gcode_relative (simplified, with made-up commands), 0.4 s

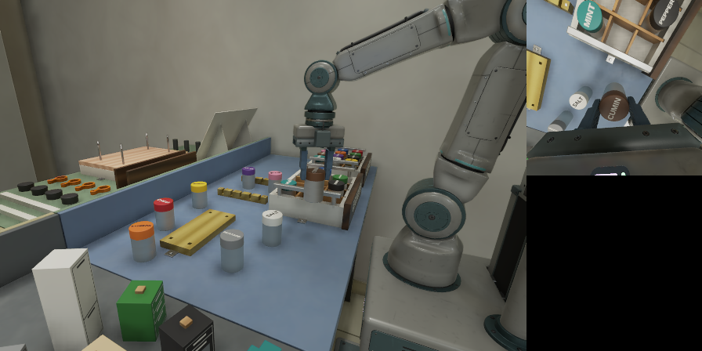R 324 34 166, 0 0 -100, -88 -48 0, 47. Base. Camera 181 673 363, 38 -87 -30, -91 -41 2

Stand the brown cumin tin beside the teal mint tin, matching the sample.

G91 G1 X45.4 Y-81.0 Z13.7 A-0.3 B-0.4 C-1.9 S37.4
